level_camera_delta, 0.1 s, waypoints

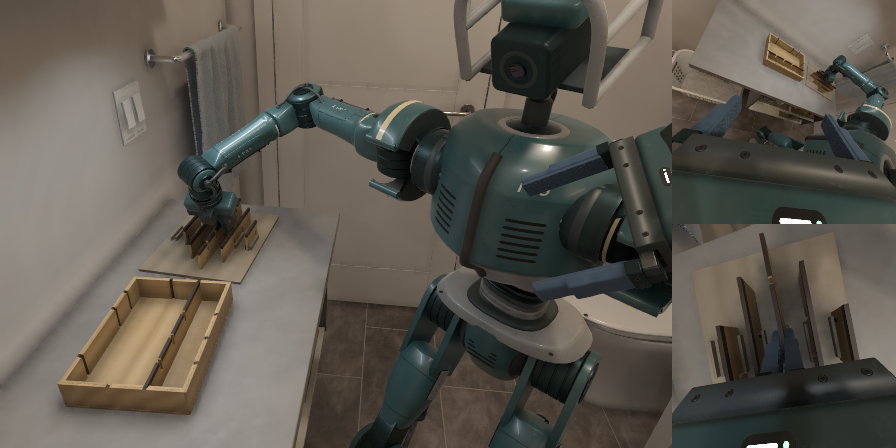R -261 598 1020, 9 87 48, 99 -1 -16, 4. L 201 225 386, -72 59 37, 14 -41 90, 110. Base. Camera 1502, 1 50 87, 100 -3 0

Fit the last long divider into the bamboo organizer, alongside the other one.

R500469500500501500496 L500500500 B500500500
